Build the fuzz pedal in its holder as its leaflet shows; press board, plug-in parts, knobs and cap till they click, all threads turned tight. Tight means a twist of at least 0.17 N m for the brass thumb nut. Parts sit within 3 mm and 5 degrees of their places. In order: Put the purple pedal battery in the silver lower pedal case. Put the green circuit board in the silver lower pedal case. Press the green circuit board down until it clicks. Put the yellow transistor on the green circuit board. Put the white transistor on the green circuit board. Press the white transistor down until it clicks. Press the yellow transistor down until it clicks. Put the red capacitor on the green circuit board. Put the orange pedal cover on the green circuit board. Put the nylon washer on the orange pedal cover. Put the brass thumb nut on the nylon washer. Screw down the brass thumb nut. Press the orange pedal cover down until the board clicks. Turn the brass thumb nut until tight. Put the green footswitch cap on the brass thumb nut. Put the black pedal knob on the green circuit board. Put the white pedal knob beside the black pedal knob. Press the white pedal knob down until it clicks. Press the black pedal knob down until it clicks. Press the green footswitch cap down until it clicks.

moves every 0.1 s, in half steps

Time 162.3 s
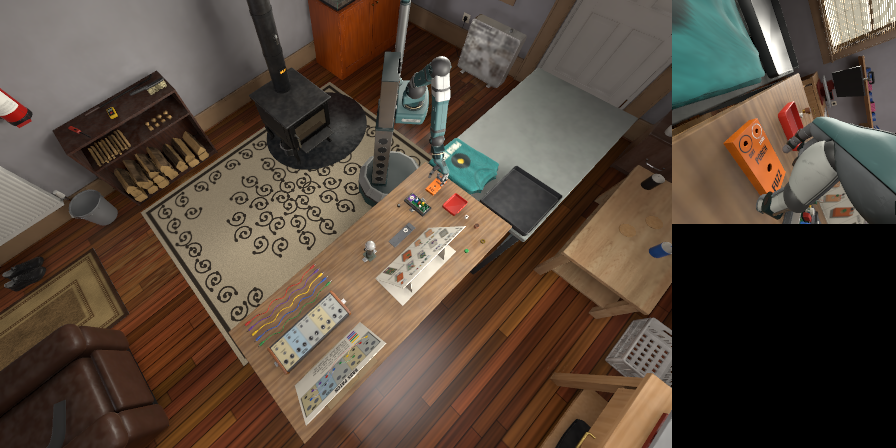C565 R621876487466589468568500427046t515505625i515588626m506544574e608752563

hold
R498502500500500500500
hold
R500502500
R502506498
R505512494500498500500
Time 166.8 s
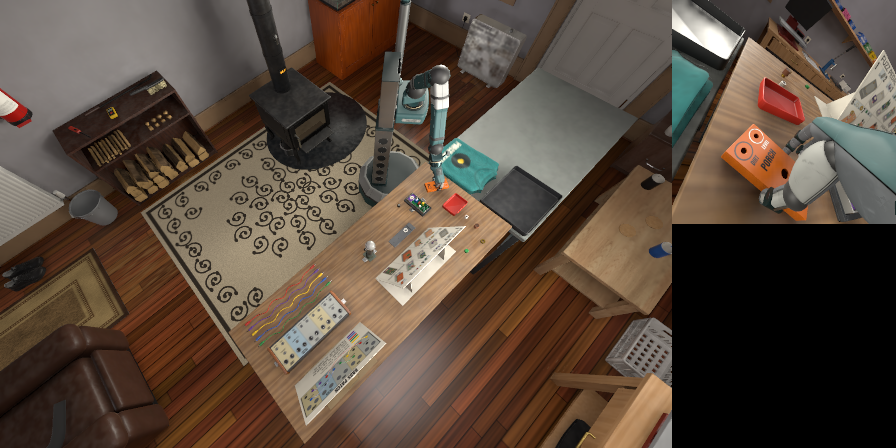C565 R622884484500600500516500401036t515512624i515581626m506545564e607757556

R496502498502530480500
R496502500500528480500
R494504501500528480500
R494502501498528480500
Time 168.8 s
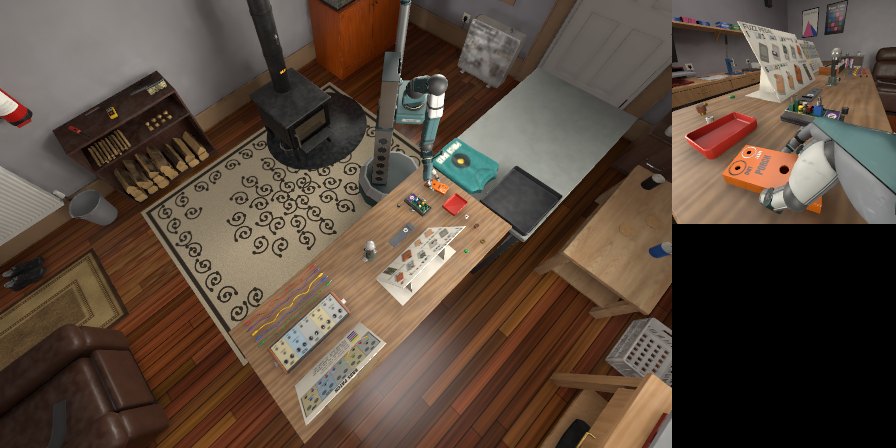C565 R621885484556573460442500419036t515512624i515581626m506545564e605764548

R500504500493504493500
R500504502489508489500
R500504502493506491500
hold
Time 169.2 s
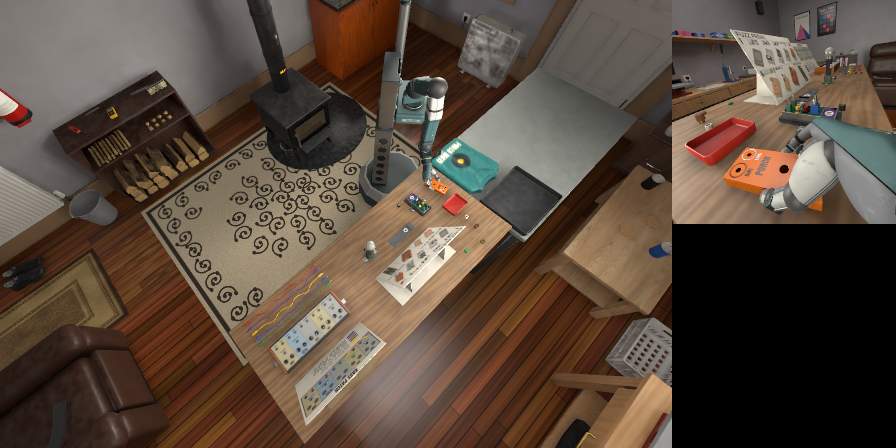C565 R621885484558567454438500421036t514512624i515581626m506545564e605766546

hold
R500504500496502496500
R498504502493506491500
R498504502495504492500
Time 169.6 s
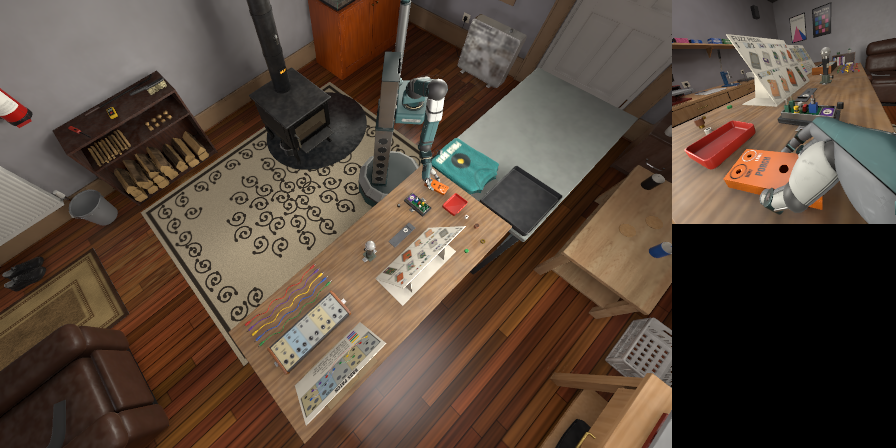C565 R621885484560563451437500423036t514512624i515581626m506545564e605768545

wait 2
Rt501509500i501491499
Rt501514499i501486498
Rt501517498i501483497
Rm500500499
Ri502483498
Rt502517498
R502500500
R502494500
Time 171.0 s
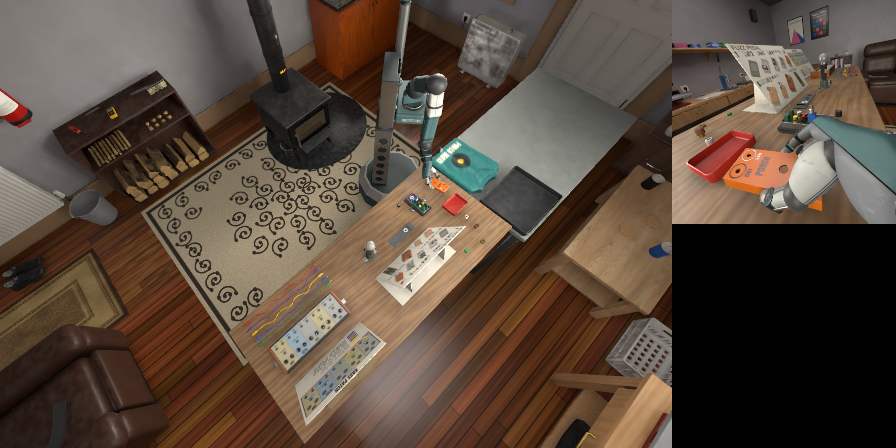C565 R619877483559563450435500424035t514512624i516580626m506545563e603762550

R474412476500506500500
R470410472500506500500
R465414469500508500500
R454428460500510500500
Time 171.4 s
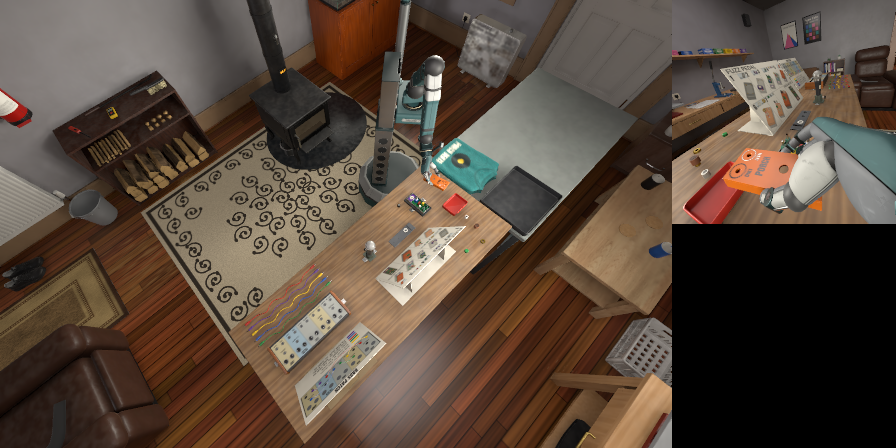C565 R613858477557563447432500427035t514512624i516580626m506545563e600749565

R441448449500512502500
R432474438498512502500
R428498434498514502500
R426520436500514500500
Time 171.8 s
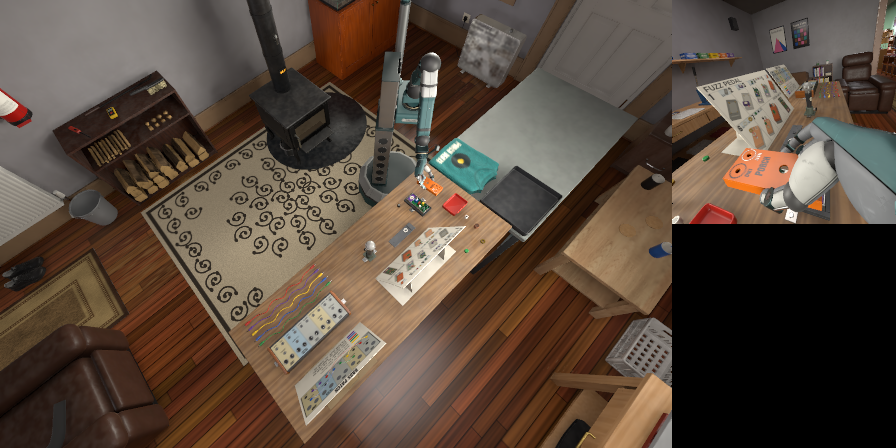C565 R600851464551563442425499433035t515512624i516580626m506545563e595749565

R429536440500512500500
R437550449498510502500
R448556458498508502500
R459550469
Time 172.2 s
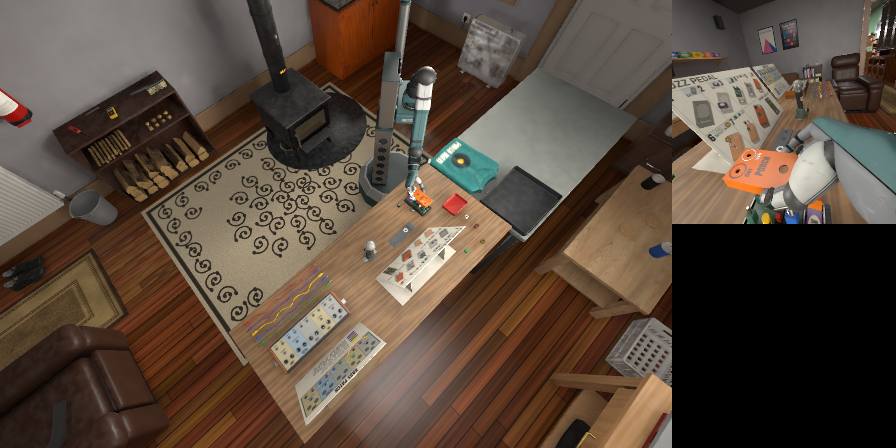C565 R587860452546563438421499439035t515512624i516580626m506545563e590758554

R470540478500504500500
R483524489
R492510499498502500500
hold
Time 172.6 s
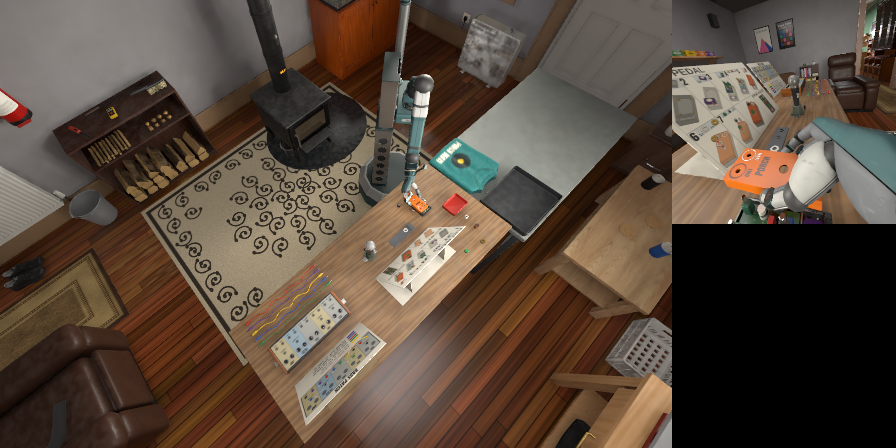C565 R583865449545563437419498441035t515512624i516580626m506545563e588763549

hold
R513504513502498502500
R526504526504494502500
R533504531504494502500
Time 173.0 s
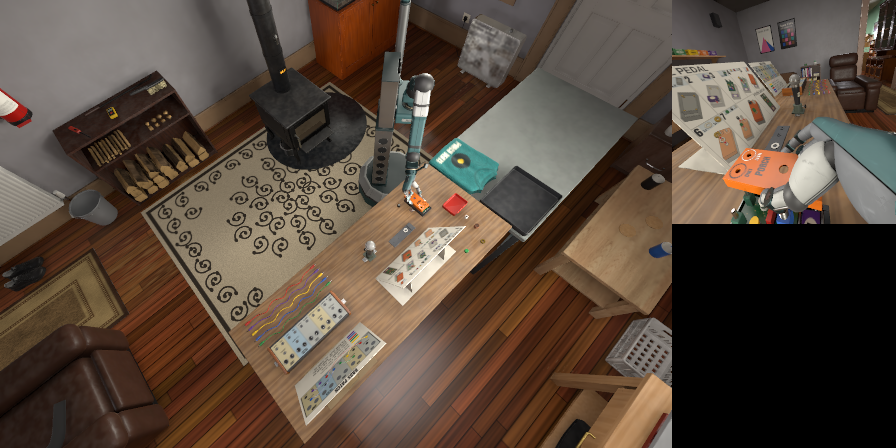C565 R585865452546564439420498439035t515512624i516580626m506545563e589762550

R531506530504494502500
R522518518
R508528505t503517498i501483497m500501499
R502534500
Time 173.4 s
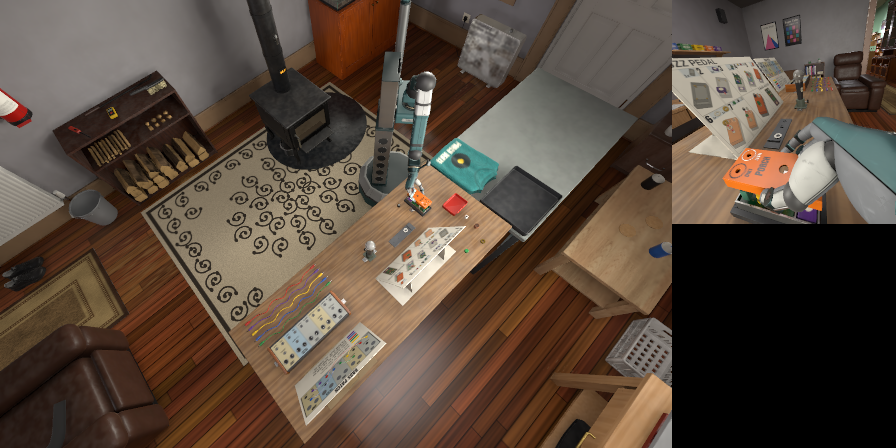C565 R590869456547566441422499437035t515512624i516580626m506545563e591762550

R502532500
R502520500500500500500
hold
hold
hold
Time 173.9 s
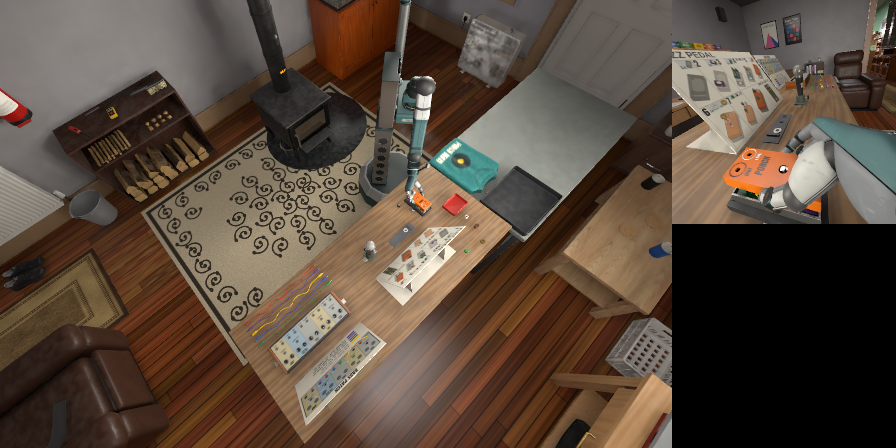C565 R590873456547566441422499437035t516512624i515579625m506546563e591765548

R500502502502498504500
R500504502503496506500
R500504502
hold
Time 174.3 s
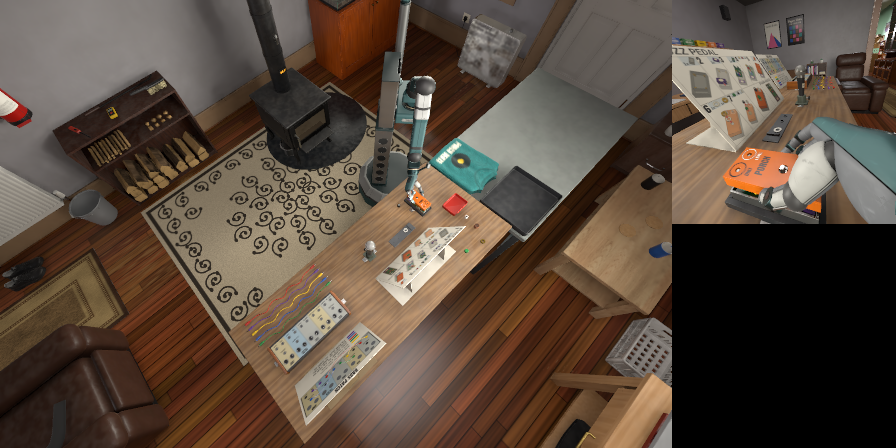C565 R590873456546568443423498436035t516512624i515579625m506546562e591764548

hold
R498502500
Rt500517498
R500502498
R502502498
R502504500
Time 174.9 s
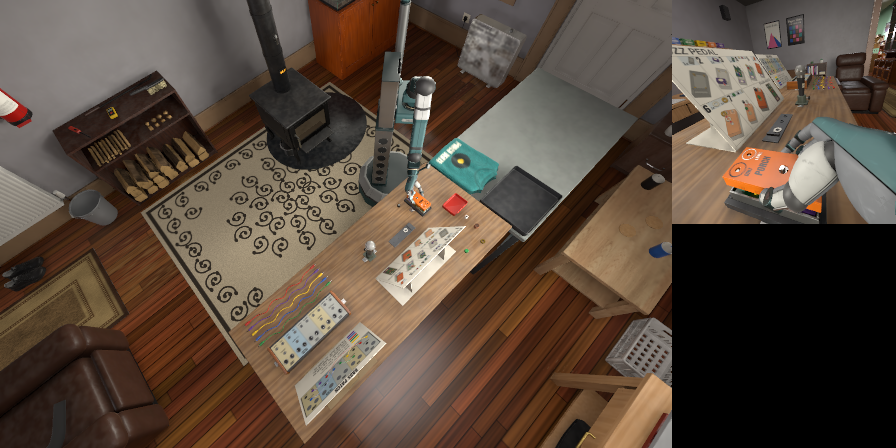C565 R590873456546568443423498436035t515512624i515579625m506546562e591765548

R500504502
R500502504
R498502502
hold
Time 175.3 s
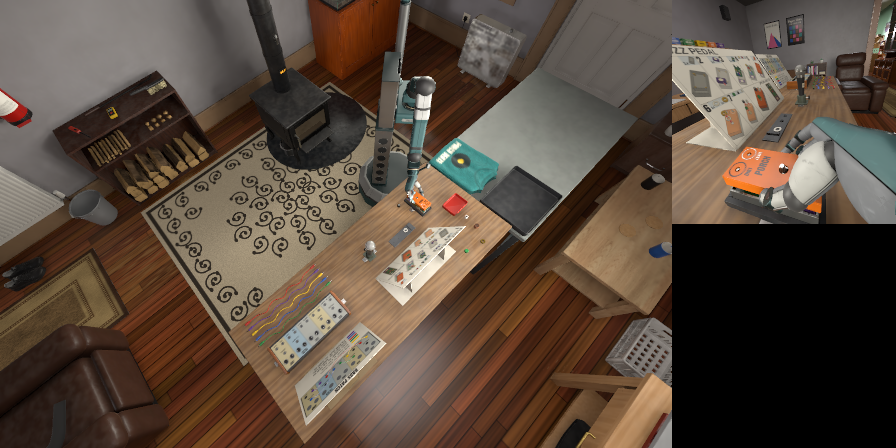C565 R590874456546568443423498436035t515512624i515579625m506546562e591765548

hold
R500502498
R502502498
R502504500
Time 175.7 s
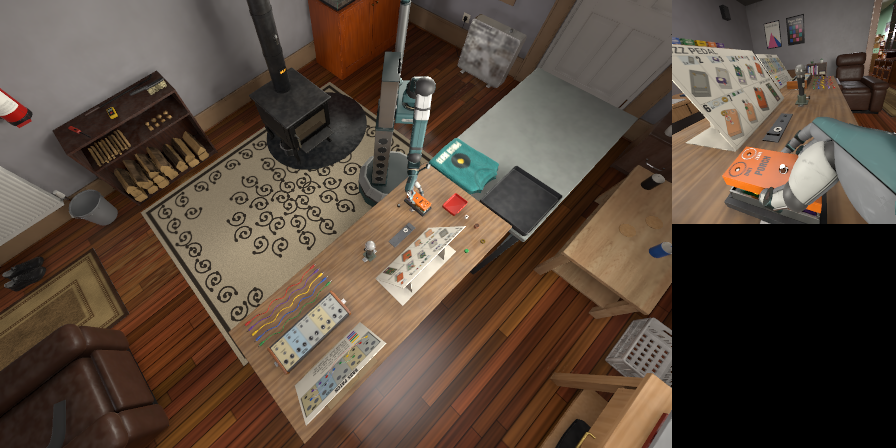C565 R590874456546568443423498436035t515512624i515579625m506546562e591765547

R500510502
R500514502500500502500
R498518502
R500514500
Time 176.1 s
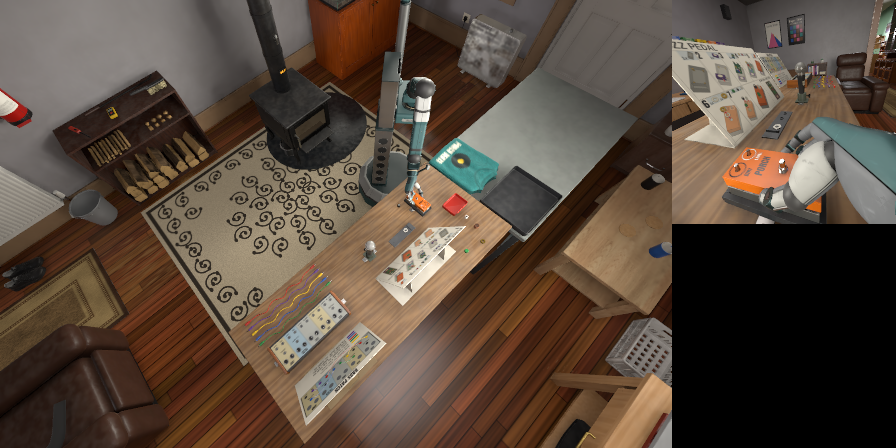C565 R590877456546568443424497435036t515512624i515579625m506546562e590766546

R500508500
hold
hold
R500502500t500509499i501492499
Rt500501500i500499500
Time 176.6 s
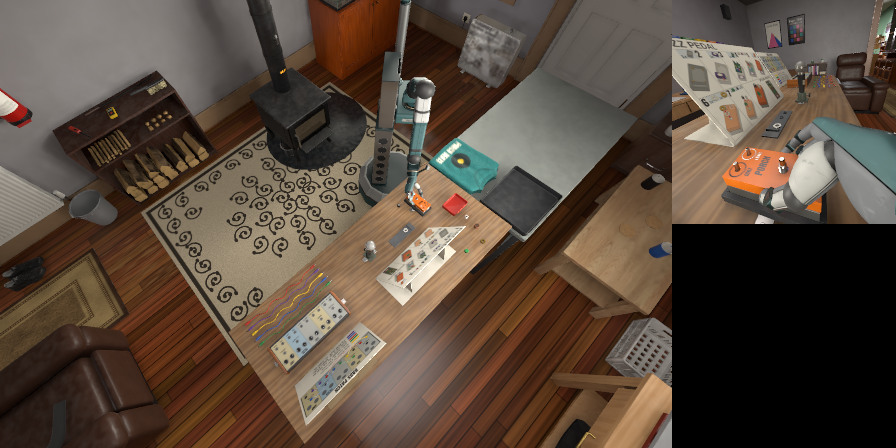C565 R590877456546568443424497435036t515512624i515580625m506546562e590767546

Rt500498500i500502500
Rt500496500i500504500
Rt500495500i500506500m500499503
R500502500500500500500m500498507
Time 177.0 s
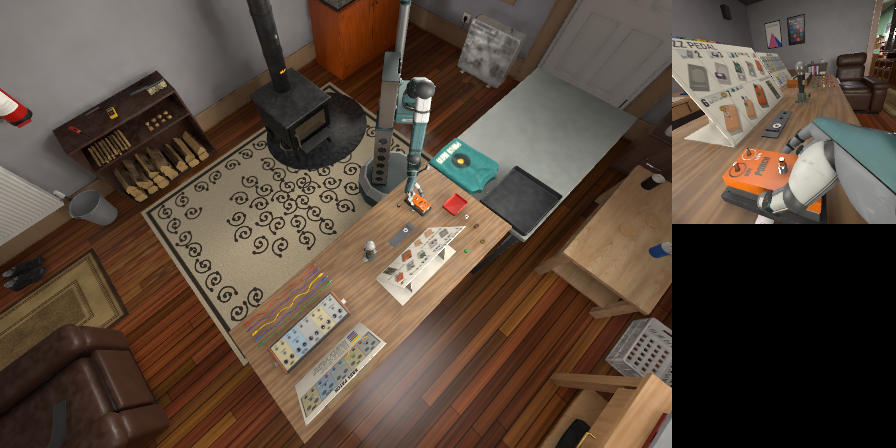C565 R590877456546568443424497435043t515507624i515585625m506545564e590767546

Rt500499500i500503500m500498507
Rm500499507
Rm500500505
Rm500500504
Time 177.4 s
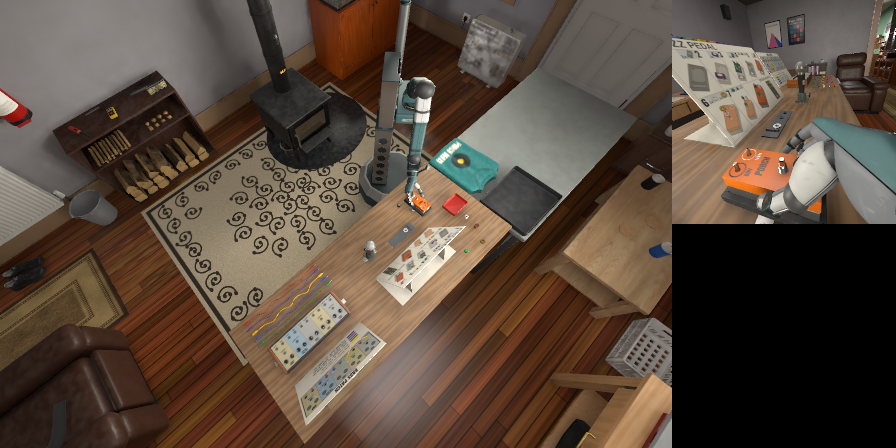C565 R590877456546568443424497435043t515507624i515587625m506543572e590767546

hold
hold
R500484500
R500464500
R500456502
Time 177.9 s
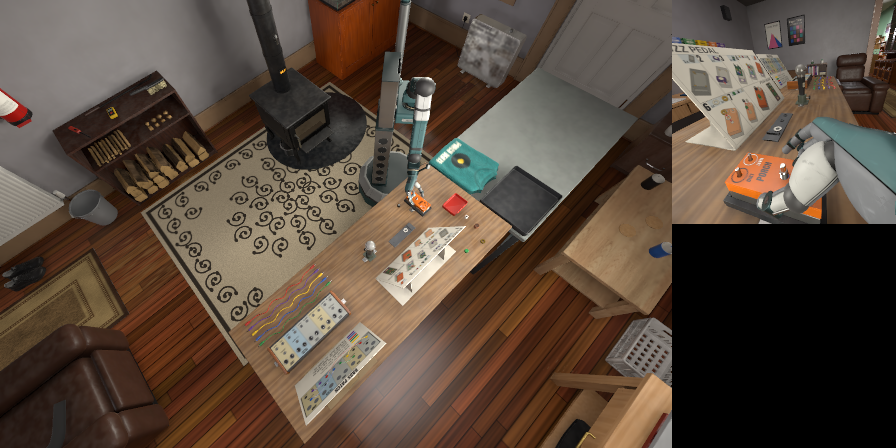C565 R590873456546568443424497435043t515507624i515587625m506543574e591764548

R500458502
R500474500
hold
hold
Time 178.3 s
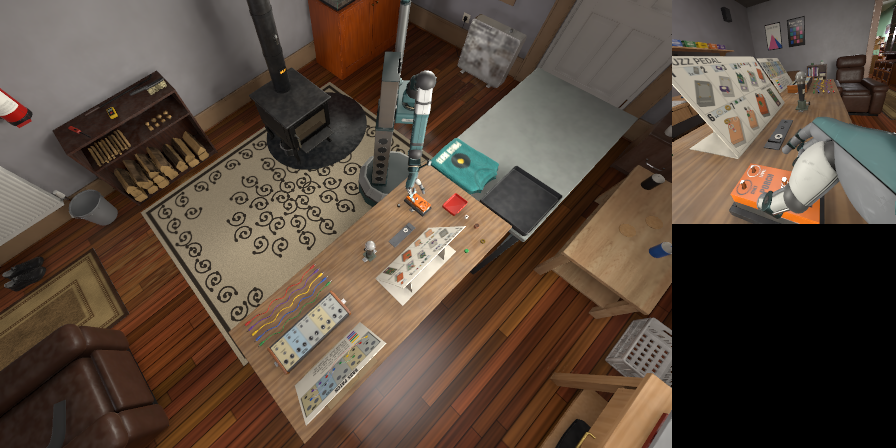C565 R590867456546568443424497435043t515507624i515587625m506543574e591760552

hold
Ri500501500
Rt500496501i500506501
Rt500489500i500512500
Rt500484499i500515499
Rt500485498i500513498
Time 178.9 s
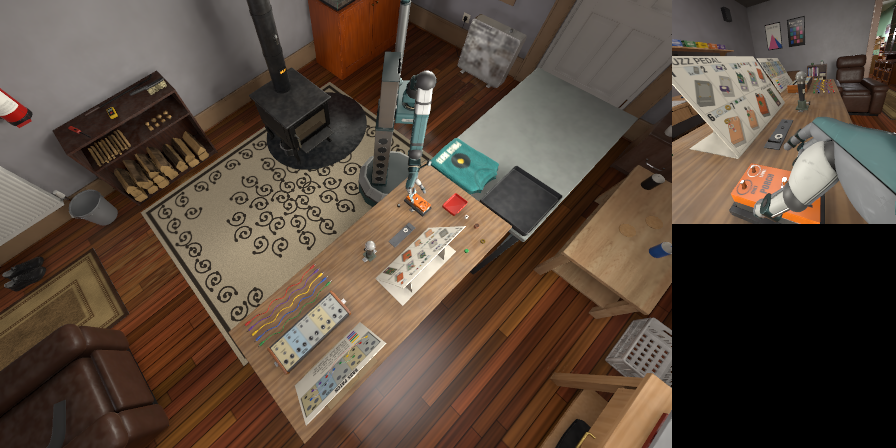C565 R590867456546568443424497435058t515498625i515598626m506543574e591760552

hold
hold
hold
hold
R500500500t500513501i500491501
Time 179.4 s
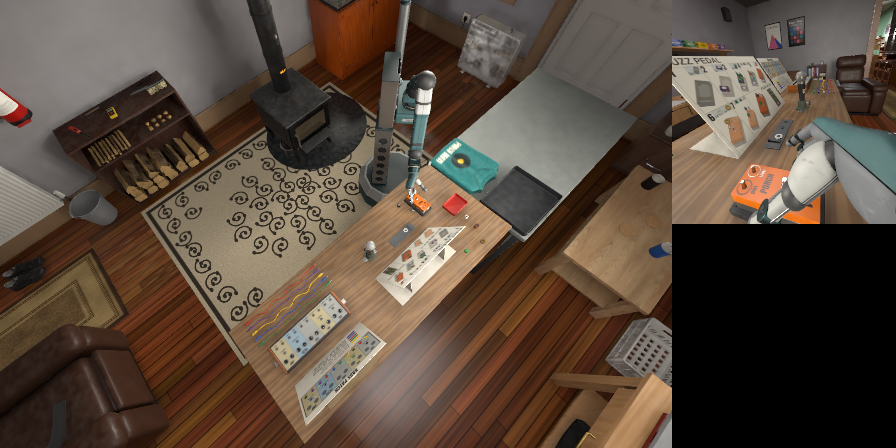C565 R590867456546568443424497435070t515488623i515604624m506543574e591760552

R500498500t500517500i500487501
R500498500t500515498
R500498500t500511492i500495498
R500496500t501512484i500493489
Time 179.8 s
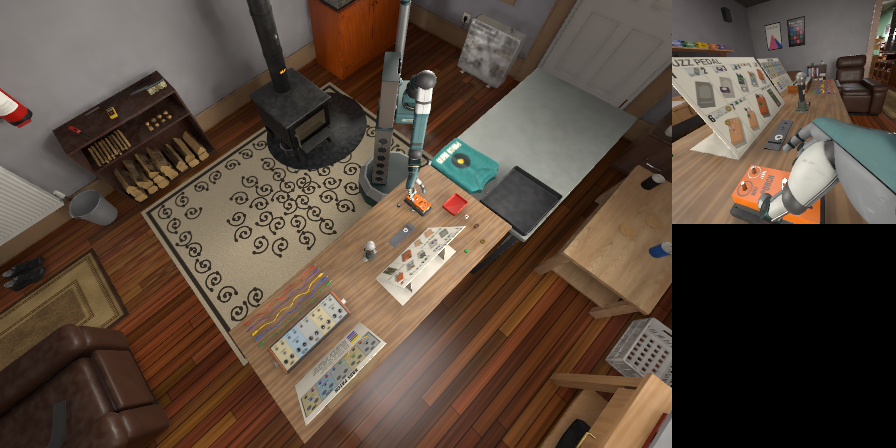C565 R590866456546568443424497435044t515508620i515590625m506543574e591760552

R500496500i501489483
R500496500t501511490i501489484
R500496500t501511496i501490491
R500496500t501510498i501490497
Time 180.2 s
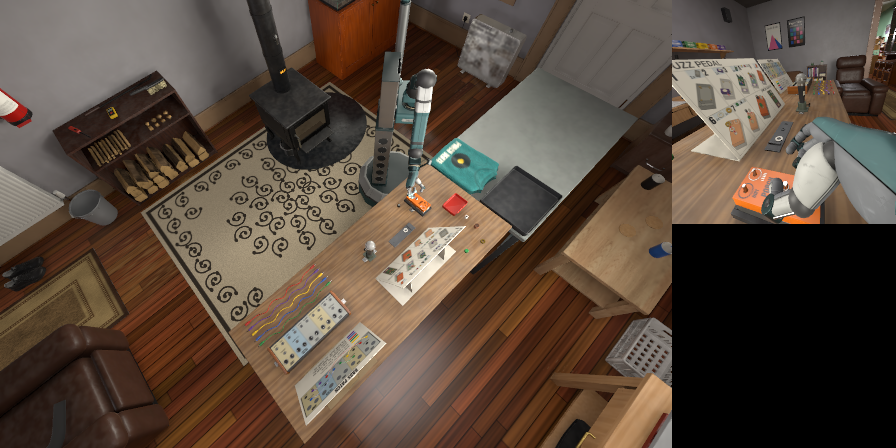C565 R590865456546568443424497435023t517522607i516575608m506543574e591759553

R500496500t500504499i501493499
R500494500i501495500
R500494500i500496500
R500494500i500497500
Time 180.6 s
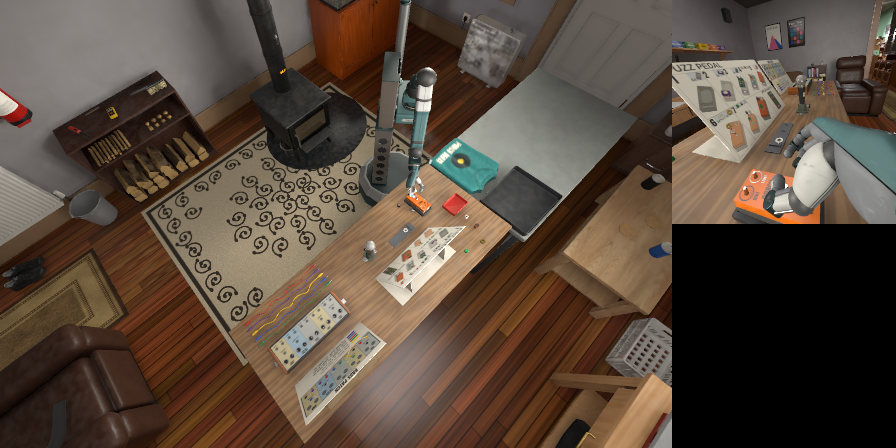C565 R590863456546568443424497435017t517524606i517568608m506543574e591758554

R500494500t500502500
R500494500t500501499i500498499
R500494500t501504499i501495498m500500498
R500494500t500501500i500499500m500500501
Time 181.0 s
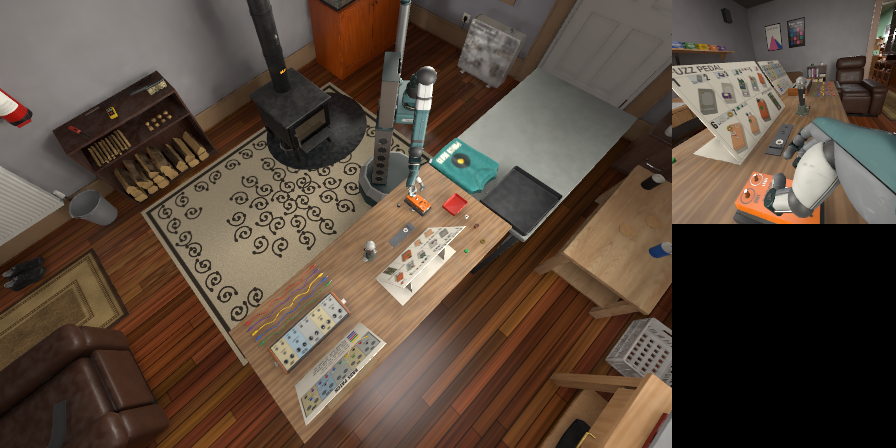C565 R590861456546568443424497435013t517526606i518565607m506543573e591757555

R500494500t500503499i500497499m500500499
R500494500t500500501i499503501m500500502
R500494500
R500496500
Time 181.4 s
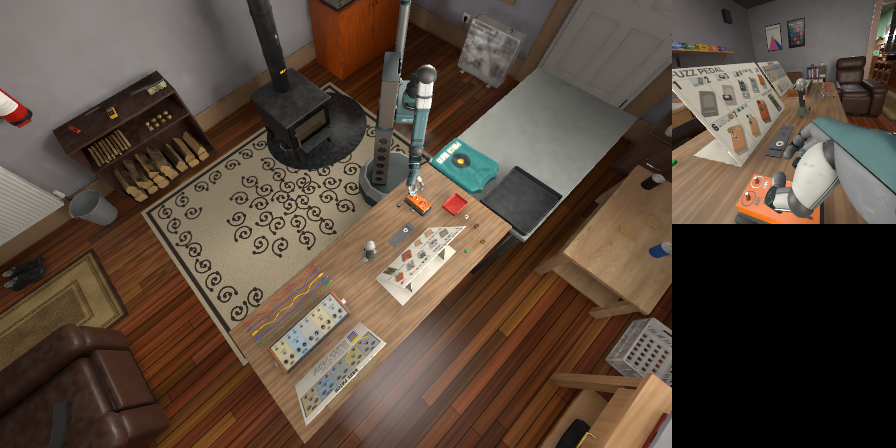C565 R590860456546568443424497435013t517527606i517567607m506543574e592756556

R500496500
hold
hold
hold
B499500498
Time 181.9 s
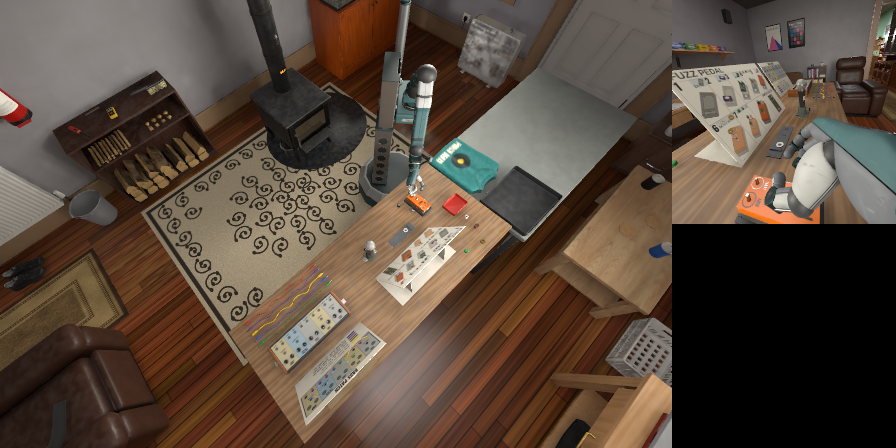C565 R590859456546568443424497435013t517527607i517567608m506543575e592756557

B496500491
B493500481
B489500471
B484501461
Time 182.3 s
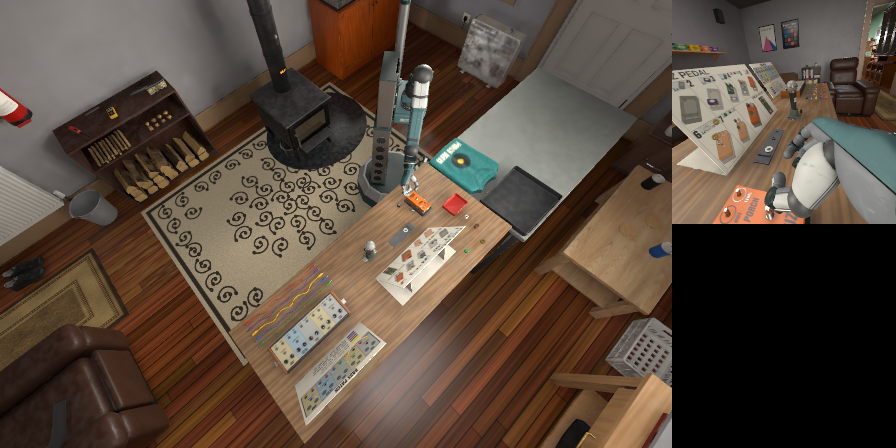C565 R579859456543568441420497439013t517527607i517567608m506543575e586756557

R498502500 B481501452
B478501446
B475501439
B472502432
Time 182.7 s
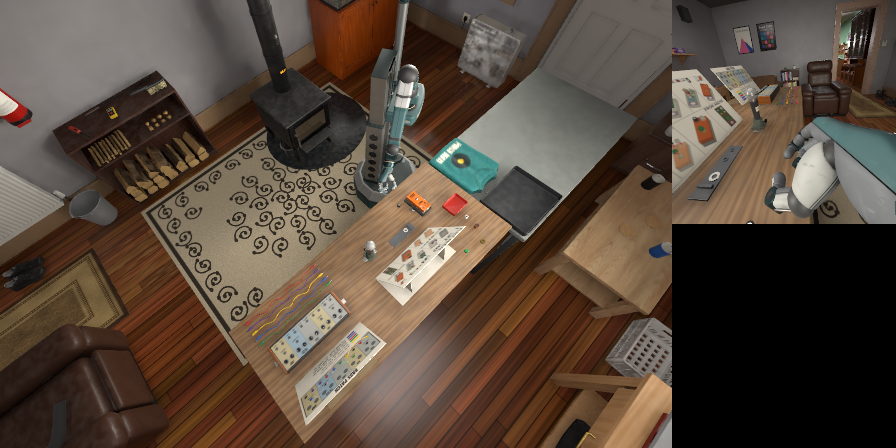C565 R544859461533568435412497453013t517527607i517567608m506543575e567756559

R496500502 B471502426
B469502424
B468502422
B468503419
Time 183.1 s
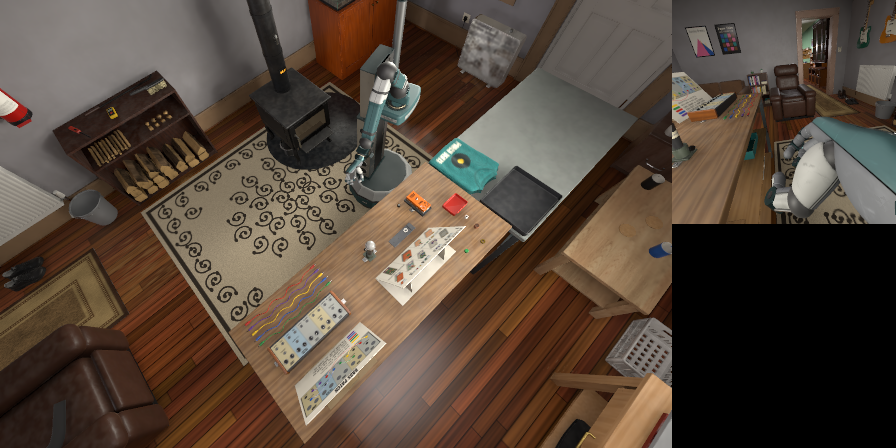C565 R497859478517568429403497475013t517527607i517567608m506543575e543756568

B468503419
B468503422
B469502425
B471502429
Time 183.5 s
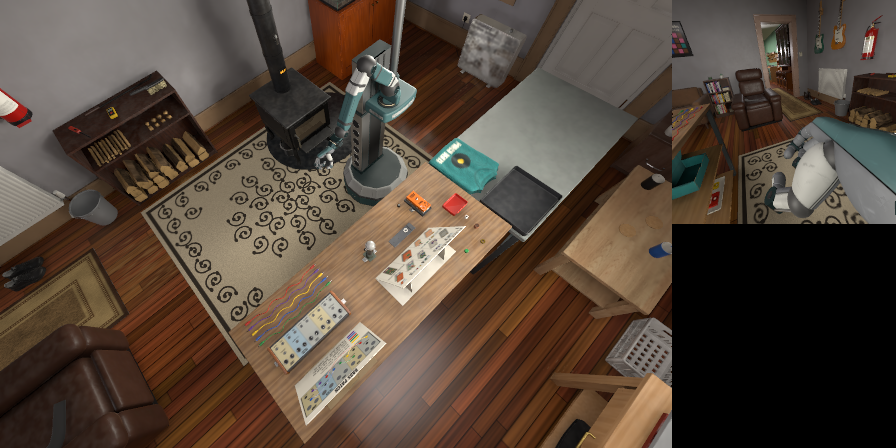C565 R454859506499568427400497499013t517527607i517567608m506543575e519756583

B473502433
B475502438
R500502500 B478502446
B481501454
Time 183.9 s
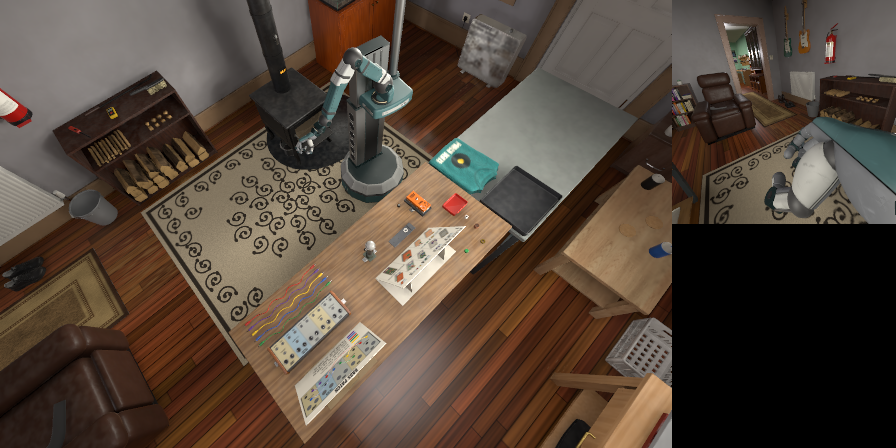C565 R425859535485568428402497518013t517527607i517567608m506543575e504756598

R502504500 B485501463
R502502500 B488501471
B492501480
R500502498 B496501490
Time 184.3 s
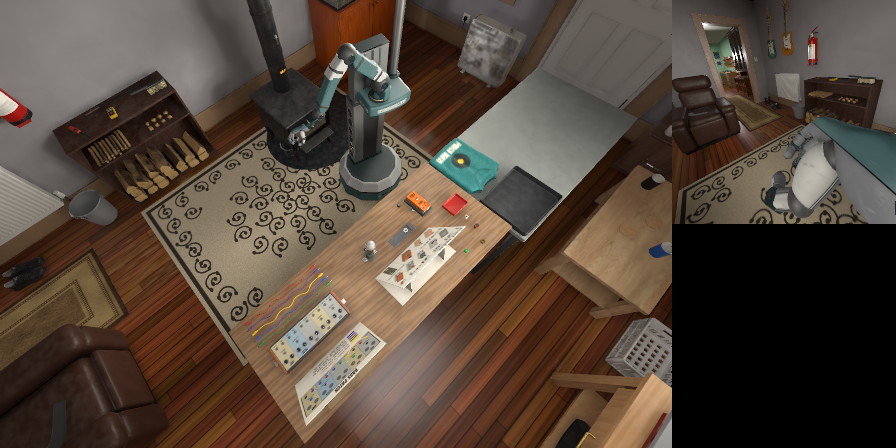C565 R413859551479568430404497526013t517527607i517567608m506543575e498756606

R502504498 B504501497
B515501499
R502502498 B528501497
B540500494
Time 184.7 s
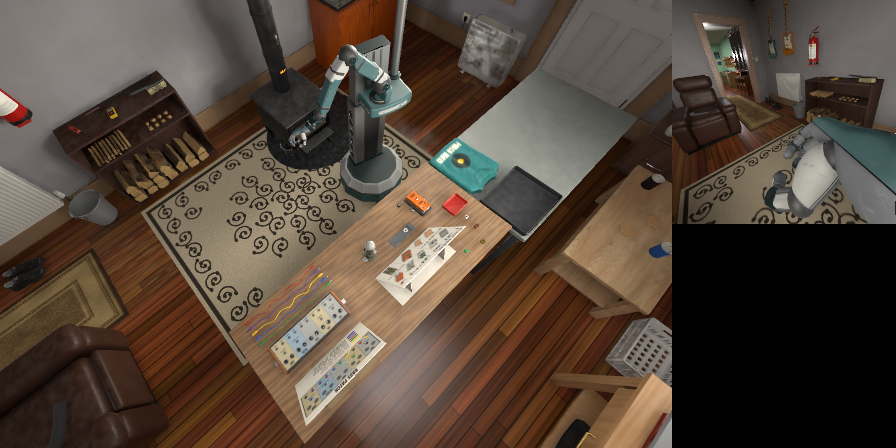C565 R416859545479568430403497526013t517527607i517567608m506543575e500756601

B550500492
B557500494
B561500495
B563500495
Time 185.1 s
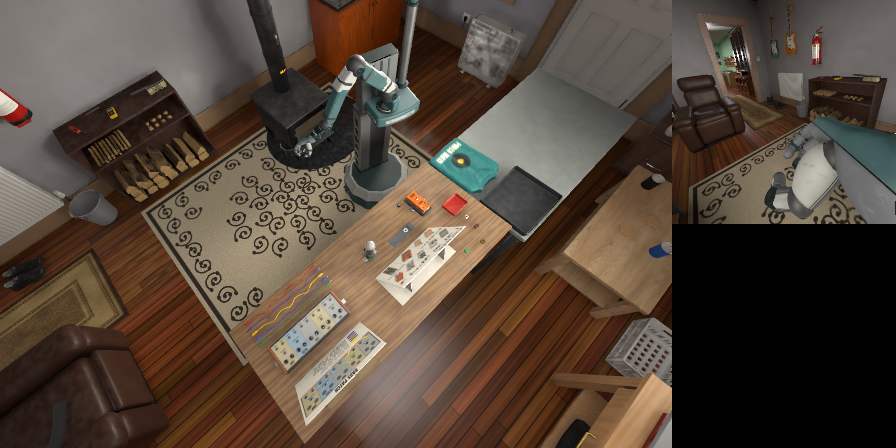C565 R426859524479568430404497527013t517527607i517567608m506543575e510756580

B562499495
B557499495
B550499497
B540499498
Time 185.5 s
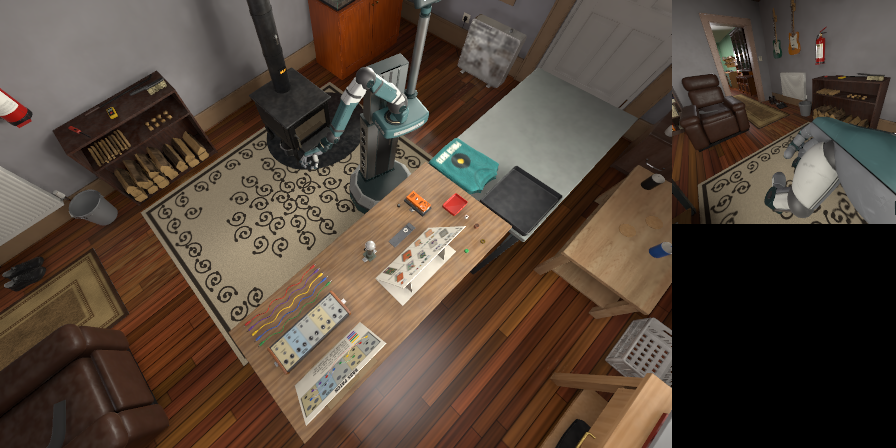C565 R435859503478568430404497528013t517527607i517567608m506543575e520756558

B528499499
B515499500
hold
hold
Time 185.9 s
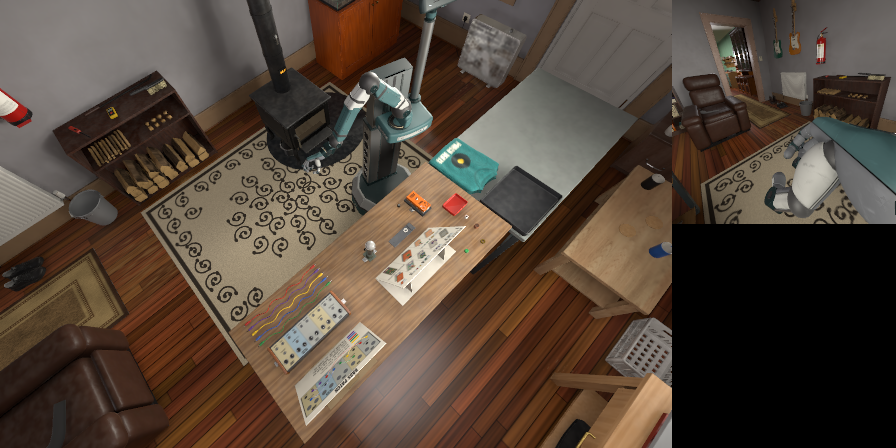C565 R438859497477568430404497529013t517527607i517567608m506543575e523756551

hold
hold
hold
hold
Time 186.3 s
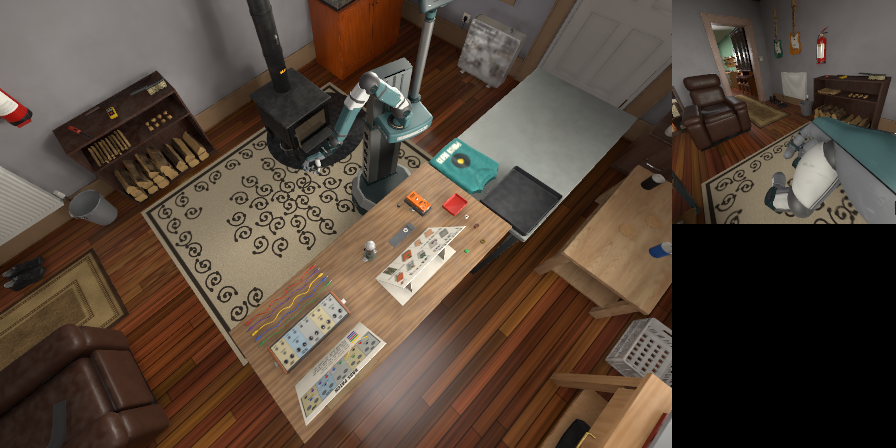C565 R438859497478568430404497528013t517527607i517567608m506543575e524756551

hold
R518502474508490497500 B500500500
R536502447516480497500
R548502426522472496500
